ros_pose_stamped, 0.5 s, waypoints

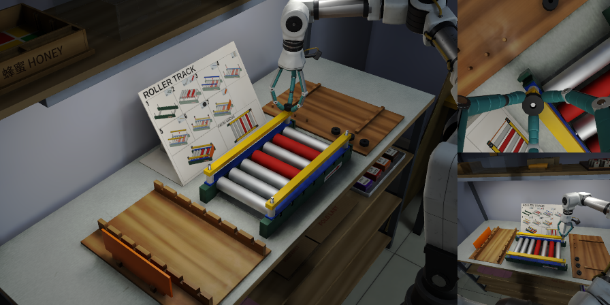R 628 -242 939, 0 0 -100, -38 92 0, 24, tips 0 -19 198, 16 9 199, -16 9 199. Base. Camera -110 938 1815, 51 -61 -61, -77 -64 -1
pose: {position: {x: 0.6277, y: -0.2420, z: 0.9390}, orientation: {x: 0.195, y: -0.981, z: -0.002, w: 0.000}}
gripper: {position: 0.0243}
thumb: {thumb_x: 0.0000, thumb_y: -0.0187, thumb_z: 0.1984}
index: {index_x: 0.0157, index_y: 0.0092, index_z: 0.1987}
middle: {middle_x: -0.0163, middle_y: 0.0093, middle_z: 0.1985}
base: {forward: 0.0000, left: 0.0000, turn_left: 0.000}

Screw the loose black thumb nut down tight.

pose: {position: {x: 0.6287, y: -0.2417, z: 0.9397}, orientation: {x: -0.404, y: -0.915, z: -0.001, w: -0.001}}
gripper: {position: 0.0090}
thumb: {thumb_x: 0.0000, thumb_y: -0.0121, thumb_z: 0.1964}
index: {index_x: 0.0033, index_y: 0.0053, index_z: 0.1947}
middle: {middle_x: -0.0062, middle_y: 0.0015, middle_z: 0.1945}
base: {forward: 0.0001, left: -0.0001, turn_left: 0.000}
